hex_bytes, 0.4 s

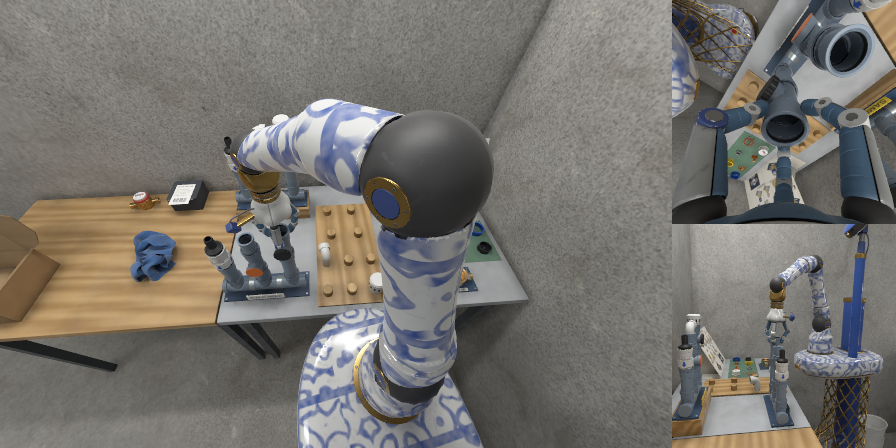R -142 511 370, 0 100 2, -24 -2 97, 43, tips 0 -27 145, 25 15 146, -27 16 146. Base. Camera 797, 0 78 62, 100 0 0

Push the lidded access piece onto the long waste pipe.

7C17F25FE81680B7297CA8006EB8078D687D80773487E806800800800
